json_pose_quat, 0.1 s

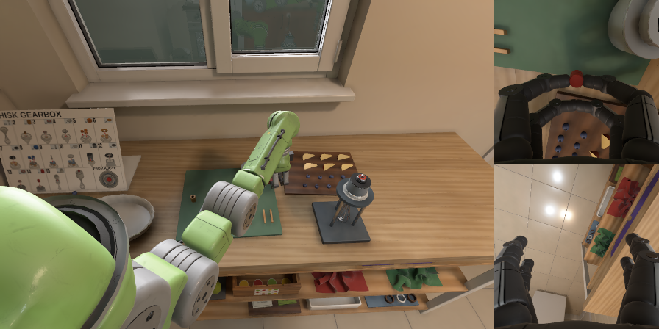R 474 -425 185, 0 0 -100, 64 77 0, 126, tips 18 -74 147, 18 74 147, -18 74 147, -18 -74 147. L 647 209 43, 0 0 -100, 78 63 0, 11, tips 19 13 130, 18 -14 131, -18 -5 130, -18 5 130. Base. Head 28 46. Camera 106 38 707, 61 33 -72, 47 -88 0
{"right": {"position": [0.474, -0.425, 0.185], "rotation": [0.000, 0.341, 0.940, 0.000], "gripper": 0.126, "thumb": [0.018, -0.074, 0.147], "index": [0.018, 0.074, 0.147], "middle": [-0.018, 0.074, 0.147], "ring": [-0.018, -0.074, 0.147]}, "left": {"position": [0.647, 0.209, 0.043], "rotation": [0.002, -0.430, -0.903, 0.000], "gripper": 0.011, "thumb": [0.019, 0.013, 0.130], "index": [0.018, -0.014, 0.131], "middle": [-0.018, -0.005, 0.130], "ring": [-0.018, 0.005, 0.130]}, "base": [0.000, 0.000, 0.000], "head": [0.489, 0.799]}

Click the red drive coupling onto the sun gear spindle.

{"right": {"position": [0.473, -0.426, 0.185]}, "left": {"position": [0.653, 0.181, 0.082], "rotation": [0.002, -0.422, -0.906, 0.000], "gripper": 0.000, "thumb": [0.018, -0.003, 0.119], "index": [0.018, 0.011, 0.113], "middle": [-0.018, 0.019, 0.111], "ring": [-0.018, -0.019, 0.111]}}
